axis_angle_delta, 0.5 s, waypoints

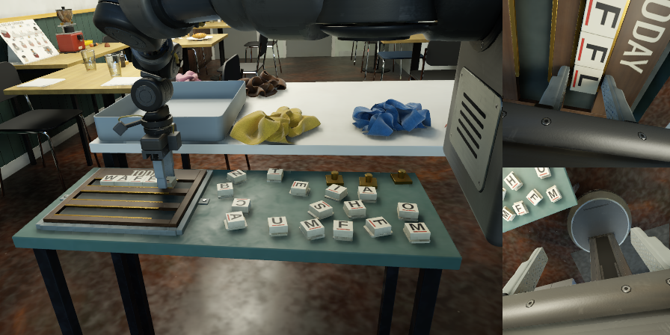R 315 42 330, 0 0 -100, 0 -100 0, 110. L 453 692 34, 0 0 -100, 99 11 0, 44. Base. Camera -294 274 437, 87 24 -42, 25 -97 -5

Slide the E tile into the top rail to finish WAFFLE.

right position: 0.0 0.0 0.0
left position: 0.7 -5.2 2.6; rotation: 0.00 -0.01 -1.00 15.7
base: 0.0 0.0 0.0
